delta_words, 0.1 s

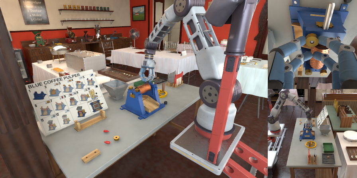R 74 370 1058, -15 97 -20, 78 -1 -63, 21, tips 18 -19 147, 18 18 146, -18 8 143, -18 -8 143. Base. Camera 550, -1 38 92, 100 3 0

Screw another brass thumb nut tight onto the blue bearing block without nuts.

R left 3 away 4 cw 22 close 15t500510496i500488496m500499500r500501500 B500500500
